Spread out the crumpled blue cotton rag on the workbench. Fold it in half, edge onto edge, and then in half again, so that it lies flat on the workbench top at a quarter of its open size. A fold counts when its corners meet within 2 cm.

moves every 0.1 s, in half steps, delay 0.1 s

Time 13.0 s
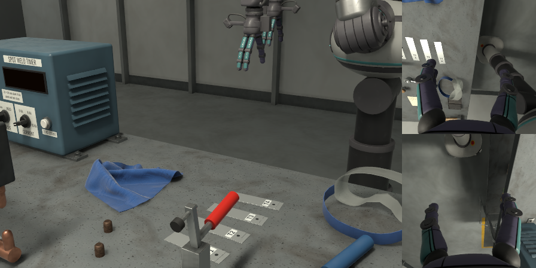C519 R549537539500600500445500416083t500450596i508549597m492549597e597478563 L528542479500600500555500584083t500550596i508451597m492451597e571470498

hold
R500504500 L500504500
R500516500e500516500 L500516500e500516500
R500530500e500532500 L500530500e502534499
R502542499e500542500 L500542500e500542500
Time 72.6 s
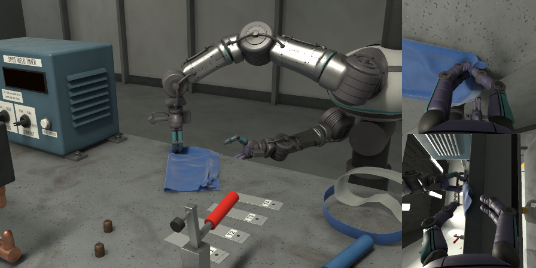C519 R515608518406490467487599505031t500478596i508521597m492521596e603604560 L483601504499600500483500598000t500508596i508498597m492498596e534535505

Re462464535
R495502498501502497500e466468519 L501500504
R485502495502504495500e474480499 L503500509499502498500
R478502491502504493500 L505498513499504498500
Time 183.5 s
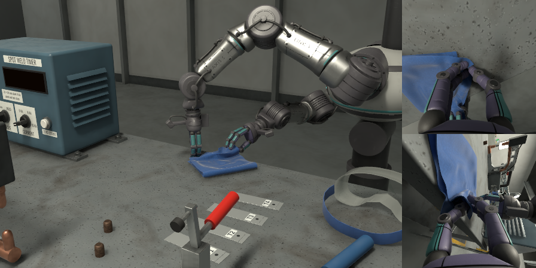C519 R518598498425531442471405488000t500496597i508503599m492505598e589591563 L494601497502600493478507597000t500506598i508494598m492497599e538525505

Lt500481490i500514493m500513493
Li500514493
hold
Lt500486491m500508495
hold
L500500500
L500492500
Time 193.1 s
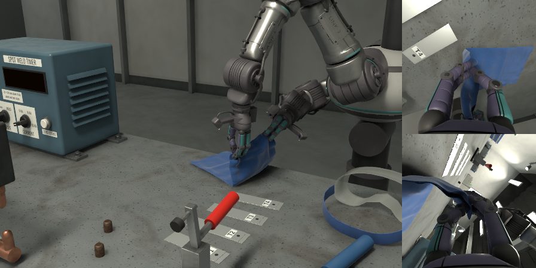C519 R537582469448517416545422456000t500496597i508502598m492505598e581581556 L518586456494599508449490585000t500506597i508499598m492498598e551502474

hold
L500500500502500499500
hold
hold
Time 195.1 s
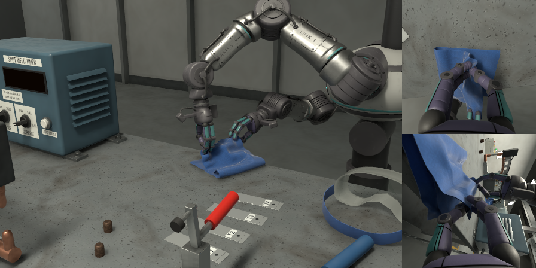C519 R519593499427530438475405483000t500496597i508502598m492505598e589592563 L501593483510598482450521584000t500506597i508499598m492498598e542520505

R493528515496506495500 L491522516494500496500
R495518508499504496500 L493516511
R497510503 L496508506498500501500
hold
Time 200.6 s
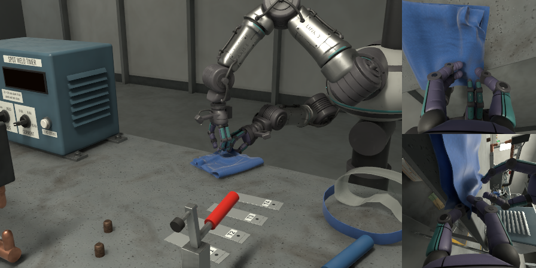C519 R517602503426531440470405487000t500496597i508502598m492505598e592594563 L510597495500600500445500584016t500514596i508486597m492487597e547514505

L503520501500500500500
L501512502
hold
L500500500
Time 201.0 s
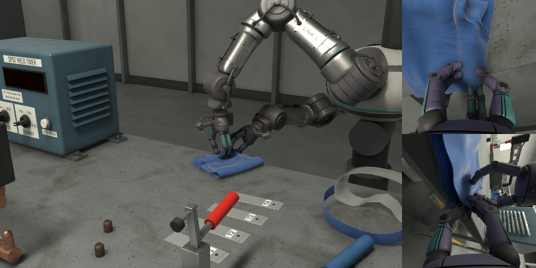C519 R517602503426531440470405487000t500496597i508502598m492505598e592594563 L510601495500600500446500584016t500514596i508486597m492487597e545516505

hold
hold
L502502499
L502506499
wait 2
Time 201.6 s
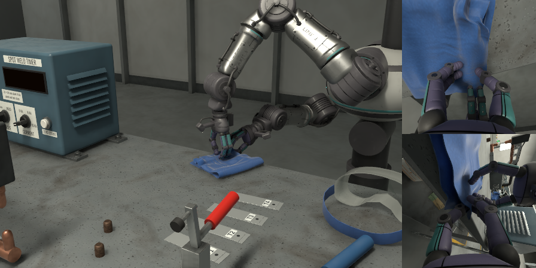C519 R517602503426531440470405487000t500496597i508502598m492505598e592594563 L510601495500600500446500584016t500514596i508487596m492487597e545516505

L500500500
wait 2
Rt500514492i500487493m500489494 Lt500501501
Rt500505496i500496496m500497497 L500502500
Rt500494498i500507498m500505499
Rt500490499i500511498m500509499
Rt500489500i500512499m500509500
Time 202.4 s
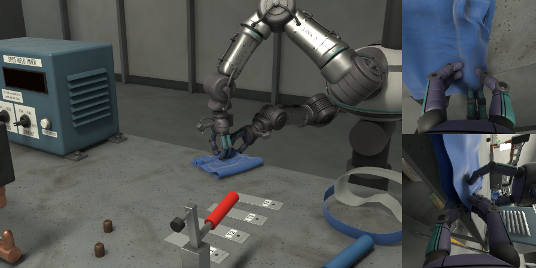C519 R517602503426531440470405487001t500494596i508505597m492506596e592594563 L510601495500600500446500584015t500513596i508487596m492487597e545516505

Rt500493500i500508500 L500504500
Rt500498500i500503500m500502500 Lt500502501i500500501
L500502500
R506500504498500501500
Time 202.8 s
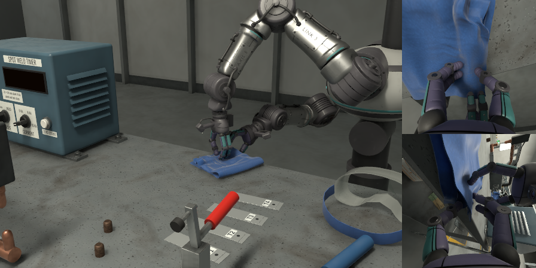C519 R517602503426531440470405487016t500486596i508514596m492513596e592594563 L510601495500600500446500584015t500513596i508487597m492487596e545516505

R516500513
R522498519499498503500
R524500523497496503500 Lt500503500
R522504524492490507500
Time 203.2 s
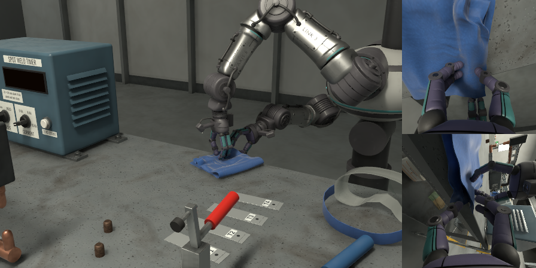C519 R521602507426529439472405488016t500486596i508514596m492513596e595596568 L510601495500600500446500584015t500513596i508487597m492487596e545516505

R520506525488484513500
R515506524487484516500 Lt500503501
R510506522488486513500 L500504500
R506506515490490508500
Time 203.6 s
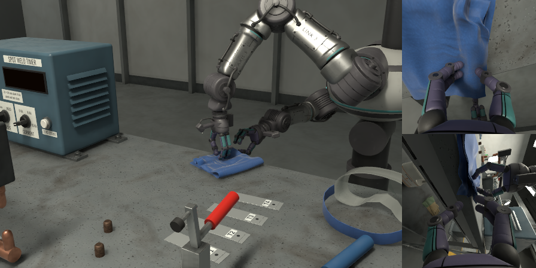C519 R524603511431517430482402494016t500486596i508514596m492513596e596593576 L510601495500600500446500584016t500514596i508487597m492487596e545516505

Li500499500
hold
Lm500499501
Li500499500
L500492500t500507502i500495500m500495501
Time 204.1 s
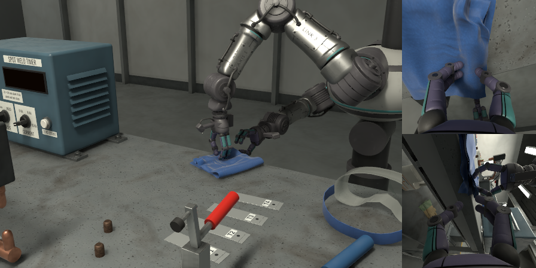C519 R525603512433513427484401496016t500486596i508514596m492513596e595589580 L510602495500600500446500584016t500514596i508487597m492487597e545516505

L500474500t500512501i500490500m500490500
L497464491500494500500t500513500i500489500m500488500
L493464475500486500500t500510499i500489500m500489499
L485472461500478500500t500508499i500490500m500490500
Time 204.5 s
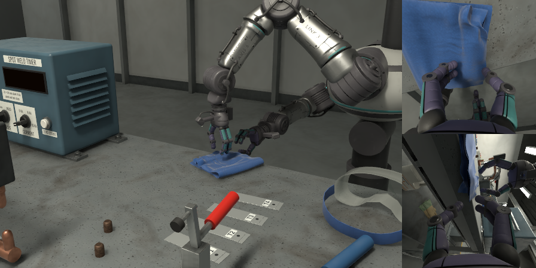C519 R525603512433513427484401496016t500486596i508514596m492513596e595589580 L510596493500600500443500582036t500525597i508478597m492478597e547514505

L481484449500472500500
L480496448500472500500t500502500i500496500m500496500
L484504452500476500500
L487512466500482500500
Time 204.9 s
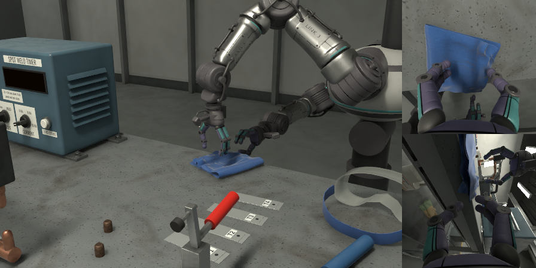C519 R525603512433514427484401496016t500486596i508514596m492513596e595589580 L505594482500600501427500568050t500531596i508470597m492470597e543514499

L493520481500490500500
L497526493498496501500
L499528498
L502522499
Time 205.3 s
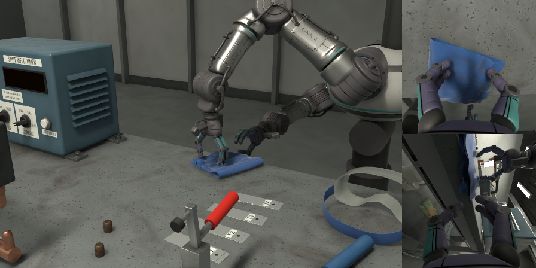C519 R525603512433514427484401496016t500486596i508514596m492513596e595589580 L504598479500600500423500564050t500531596i508470597m492470597e540516498

L502510499
hold
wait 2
L500504500
L500508500
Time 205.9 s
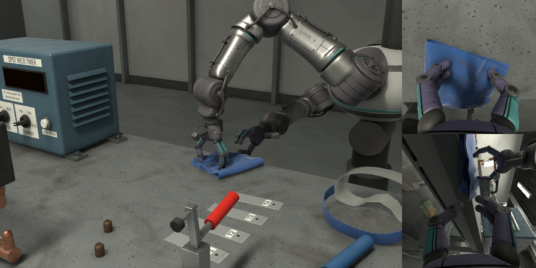C519 R525603512433514427484401496016t500486596i508514596m492513596e595589580 L504600479500600500424500564050t500531596i508470597m492470597e539518497

L500504500
hold
hold
L500502500
L499502498
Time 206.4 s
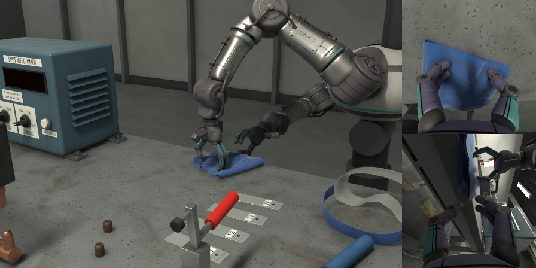C519 R525603512433514427484401496016t500486596i508514596m492513596e595589580 L504601479500600500424500564050t500531596i508470597m492469597e539518497

L495502493
L493502488
L490502485
L489502481
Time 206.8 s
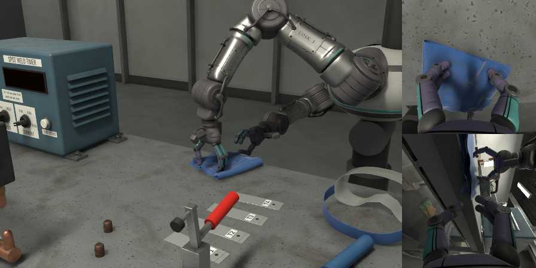C519 R525603512433514427484401496016t500486596i508514596m492513596e595589580 L503602477500600500423500564050t500531596i508470597m492469597e537519496

L488502479m500501500
L488502479
L489504483
L490504485
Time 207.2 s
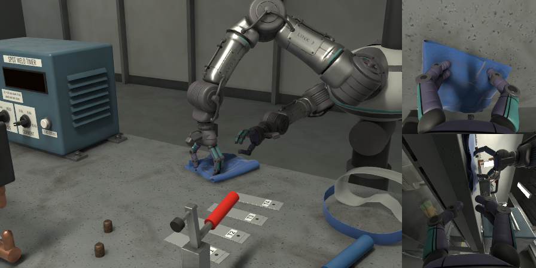C519 R525603512433514427484401496016t500486596i508514596m492513596e595589580 L501602474500600500424500564050t500531596i508470597m492470597e536520494

L491504486
hold
hold
hold
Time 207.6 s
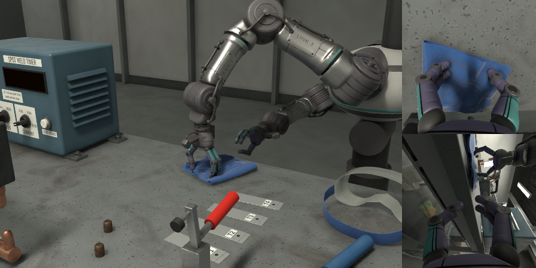C519 R525603512433513427484401496016t500486596i508514596m492513596e595589580 L499602472500600500423500564050t500531596i508470597m492470597e534521492

R485502499500494500500 L502486499t500497500i500504500m500504500
R466506500499490503500 L510470503502504499500t500494500i500507500m500507500
R455506504499488503500 L529474515502512499500t500491500i500510500m500510500
R453506505498486501500 L548484527500518500500t500490500i500511500m500511500
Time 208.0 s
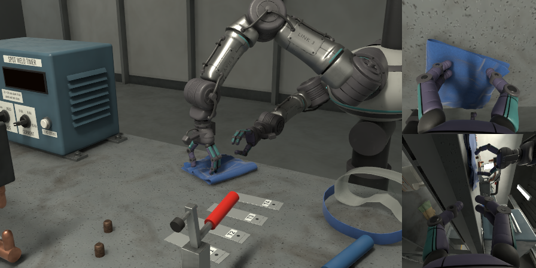C519 R521604512435513425485401496016t500486596i508514596m492513596e588582580 L500599472500600500424500565045t500529596i508473597m492473597e536519492

R455506504498484501500 L560494535500522500500t500497500i500502500m500502500
R456506503499484503500 L560500535500524500500t500491498i500507499m500507499
R461506504499486503500 L548508527500518500500t500497500i500502500m500502500
R469502503498490501500 L532516516500512500500t500498500
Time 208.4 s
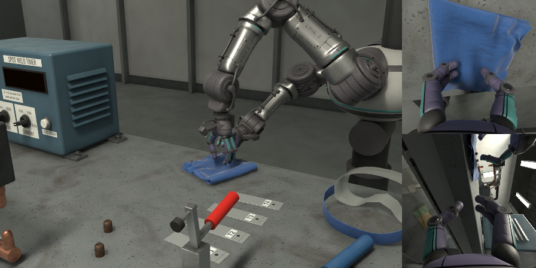C519 R510605513445511417487401496016t500486596i508514596m492513596e578572563 L513597479500600500437500577026t500519596i508482596m492482596e544511496

R483498500500494500500 L515512507t500494499i500505499m500505499
Lt500499500i500501500m500501500
R499500503 Lt500494498i500505499m500504499
Lt500502501i500499501m500499501
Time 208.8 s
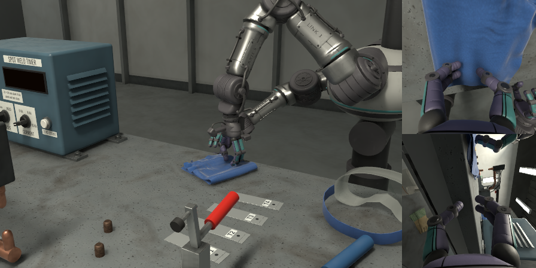C519 R507605513449510415488401495016t500486596i508514596m492513596e578574557 L516599481500600500440500580019t500515595i508485596m492485596e544511495

hold
R500500500500502500500t500497500i500502500m500503500 L500500500t500501501i500500501m500500501
R506492498507506497500t500496500i500504500m500504500 L501502497500502500500i500501500m500501500
R513482495514508493500 L500502496t500494498i500505498m500505498
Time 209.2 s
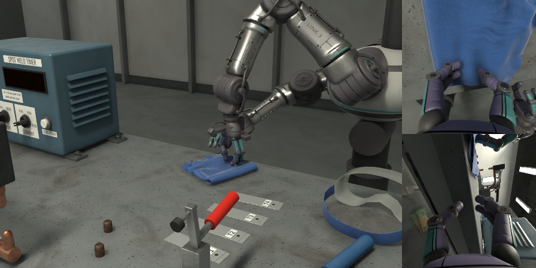C519 R507606513448511415487401495018t500485596i508514596m492514596e577572561 L516599481500600500440500580020t500516596i508485597m492485597e544511495

R522474492520512490500 L502502495500502500500t500498500i500503500m500502500
R527468488524514489500 L504502492500504500500t500497499i500503499m500502499
R527468475526514488500 L504504492t500502501i500499501m500499501
R523476464524514489500 L502504493500502500500t500499500i500501500m500501500
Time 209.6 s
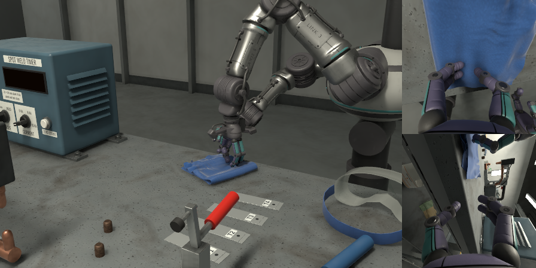C519 R511601512442526422480403483024t500482596i508518596m492517596e577562571 L516600480500600500441500581014t500512595i508488596m492487596e544511494

R515486454520514490500 L500504496t500494498i500504499m500504499
R509492450515514490500e503550473 L501504497t500501500i500499500m500500501
R503496452514514491500 L501504497t500502501i500499501m500500501
R501496457512512493500 L501504497500502500500i500498501
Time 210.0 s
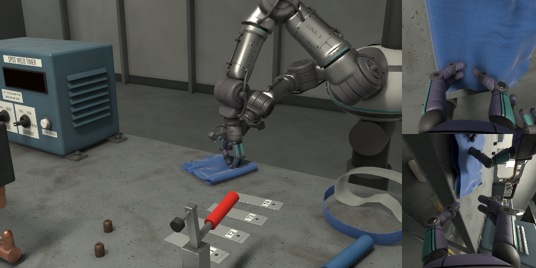C519 R514597503438541434470409471024t500482596i508518596m492517596e578569571 L517601479500600500442500582009t500510595i508490596m492489596e543511493

R500498472507508497500 L501502497
R500500489502504499500 Lm500499500
hold
hold
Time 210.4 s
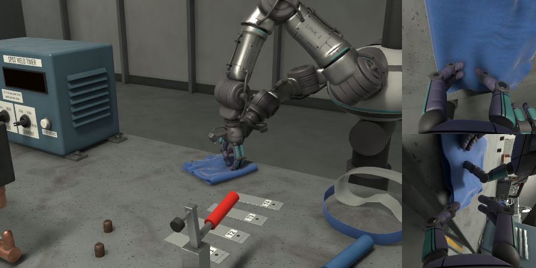C519 R515597496435547440466412468024t500482596i508518596m492517596e577571565 L517601478500600500443500582013t500513596i508488597m492489597e542511492

Li500499500
L500502500m500498500
hold
L500502500
Li500498500
hold
Li500498501m500498501
hold
L502502499
hold
R500500500 Lm500497501
R497504499
R495510498502498499500
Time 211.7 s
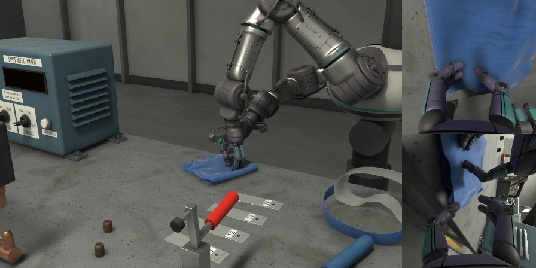C519 R514597497435547440466411469024t500482596i508518596m492517596e577571565 L517602478500600500443500582013t500513596i508488596m492488596e542511492

R496510495 Li500497501
R499508496 L500504500
R499506498
R500504500
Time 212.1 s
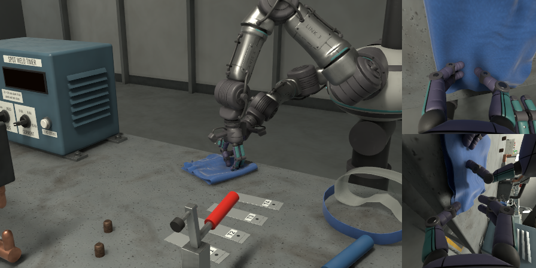C519 R514599496436547440466412468022t500484595i508518596m492517596e577571563 L517602478500600500443500582013t500513596i508488596m492488596e542511492

Rt500497501
L502502499m500496502
hold
Rt500495502 Lt500501501
Rt500494502
R500494500 Li500497501
R501490502t500493502
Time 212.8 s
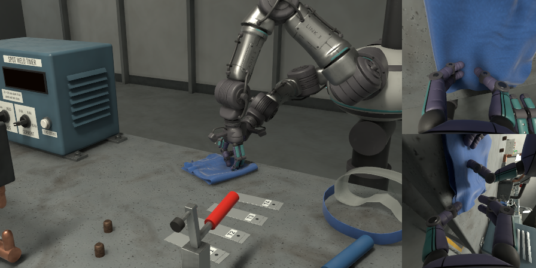C519 R514599496436547440466412467022t500484596i508518596m492517596e577571564 L517602478500600500443500582013t500513596i508488597m492488597e542511492

R501492504
R504496505497500499500
R503504503 Lt500502500i500497501
R500510500500500500500 Lm500495501
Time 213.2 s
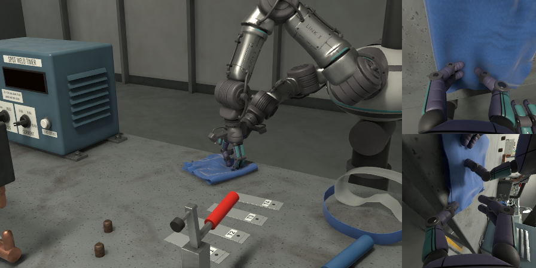C519 R514598497436547439465412468026t500480597i508518596m492517596e577570565 L517602478500600500443500582013t500513596i508488597m492488597e542511492

R499510498t500498499
R499508498t500496500
R502506495 Li500496501
R504504492
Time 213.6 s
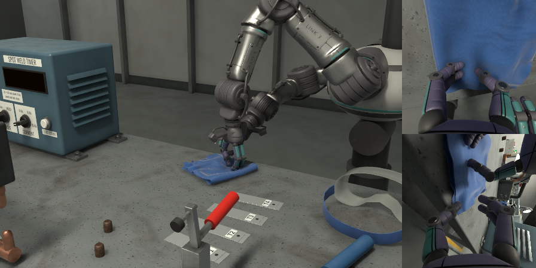C519 R514599497436547440465412468022t500484595i508518596m492517596e578571565 L517602478500600500443500582014t500513596i508488597m492488597e542511492

R505502490t500492501
R503502490t500492502
Rt500491502
R501504497t500491502
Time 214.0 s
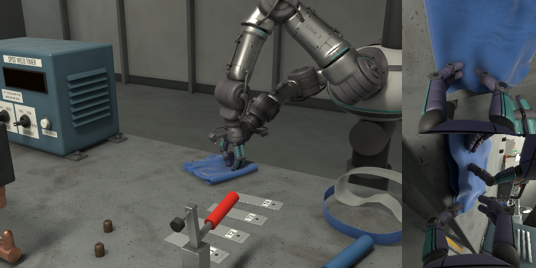C519 R515599495436547440465412468021t500485595i508518596m492517596e578572564 L517602478500600500443500582014t500513596i508488597m492488597e542511492

Rt500490502
hold
R501502497t500489502
R500496496t500488502 Lt500502501
R500492496t500488502
R501492497t500489502
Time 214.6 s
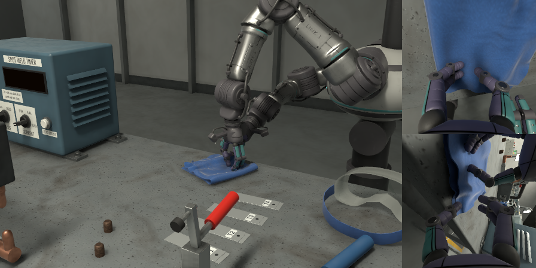C519 R515599495436547440465412468023t500483595i508518596m492517596e578572564 L517602478500600500443500582014t500513596i508488597m492488597e542511492

R500492500
R501496504
R504498505t500495500
R503500503t500496500 Li500496502
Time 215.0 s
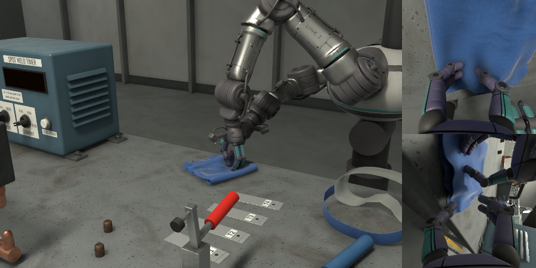C519 R515597495436547440465412468029t500477597i508518596m492517596e577571564 L517602478500600500443500582014t500513596i508488597m492488597e542511492

Rt500497500 Lm500495502
Rt500499500 Lt500503501
hold
Li500496501m500495501
R503492503499500503500t500504499i500499500m500499500
R507480508497500503500i500498500m500498500 L500504500
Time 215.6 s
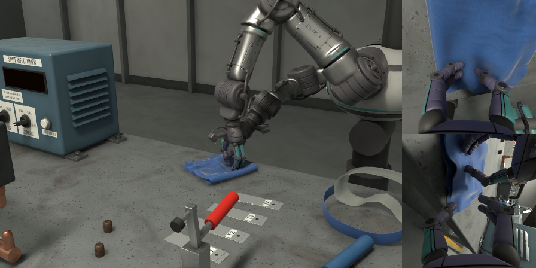C519 R516598496436547440465412468028t500478597i508518596m492517596e578571565 L517601478500600500443500582014t500513596i508488597m492488597e542511492

R518480519493498505500t500509498i500494499m500494499
R533494531488494509500t500502500i500499500m500499500
R542508538481492511500t500503500i500498500m500498500 L503504503
R542520540477490513500t500499501i500502501m500502501 L508504510t500502500
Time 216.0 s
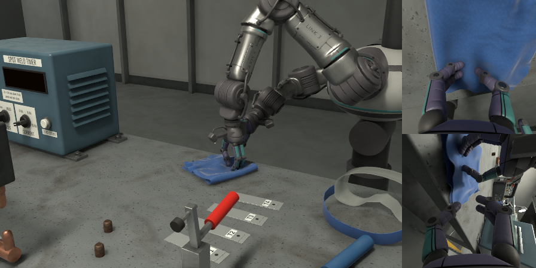C519 R520595500435541436470409472019t500484595i508514596m492514596e580573572 L517602478500600500443500582014t500513596i508488597m492487597e542511492

R541530536477488513500e555556544 L513504517m500496501
R540534532477488513500e554552531 L514504520
R533532526478490510500m500501500e541534523 L513504519
R524526519484492508500 L513506519i500498500m500498501
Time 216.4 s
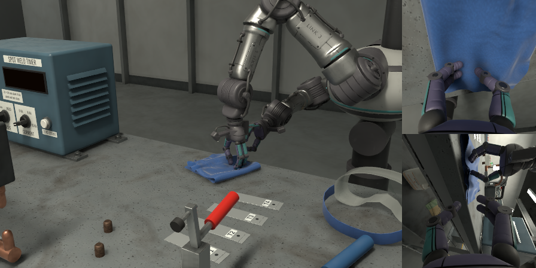C519 R529600507438523425481403487021t500483596i508516597m492515597e592585582 L519601481500600500443500582016t500513596i508486597m492486597e544511494

R513516512491496505500 L509504514i500499500m500499501
R504506505496498501500 Lt500496499i500504499m500503499
Lt500490496i500509497m500508497
Lt500486494i500513496m500512496
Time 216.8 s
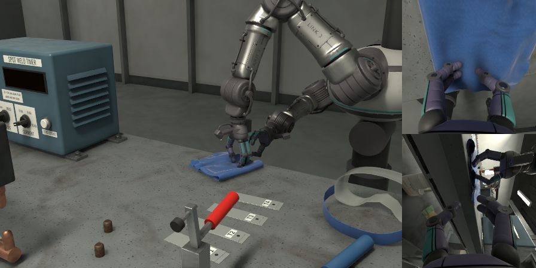C519 R532604510440514421485401494021t500483596i508516597m492516597e595587584 L520602483500600500443500582016t500513596i508486597m492486597e545510495

L501504502t500490496i500510497m500509497
Lt500497499i500505499m500504499
Lt500499501i500502500m500502500
Lt500500501i500501500m500501500
L501488502t500502501i500500501m500500501
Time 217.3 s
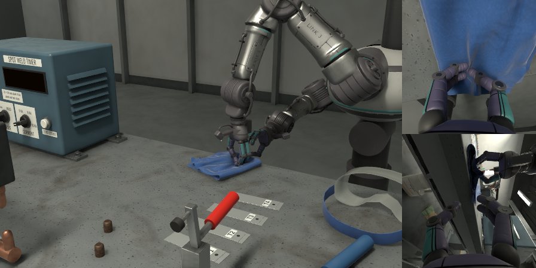C519 R532604510440514421485401494021t500483596i508516597m492516597e595587584 L521602484500600500443500582000t500504593i508494595m492493594e545510495

L501470502500502500500t500507502i500495501m500495501
L498466511494514500500t500512503i500490502m500491502
L496474525487530499500t500512502i500490501m500490501
R501500502 L494486534482542496500t500508501m500493501
